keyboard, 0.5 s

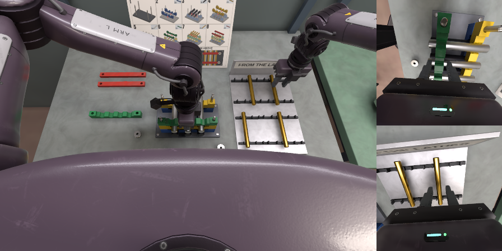R 378 612 432, 0 100 0, 100 0 1, 32. L -7 578 247, 0 100 0, -1 0 100, 38. Base. Head 0 68. Camera 670, 0 93 37, 100 0 0

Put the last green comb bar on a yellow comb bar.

L> a67 r53 w14
